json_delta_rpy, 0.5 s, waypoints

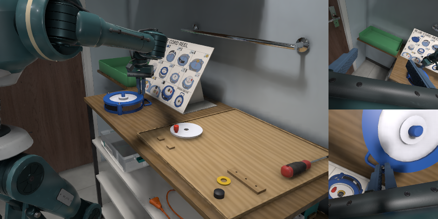R 569 -211 59, 2 -1 -100, -9 100 -1, 8. L 451 265 417, 87 -32 -38, -34 -94 -1, 110. Base. Camera -541 -697 459, 88 30 -38, 32 -95 0

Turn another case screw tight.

{"right": {"position": {"x": -0.7, "y": -0.6, "z": -0.5}, "rotation": {"roll": 0.7, "pitch": -0.2, "yaw": -24.1}, "grip": 0.00}, "left": {"position": {"x": -0.3, "y": 0.4, "z": 0.2}}}
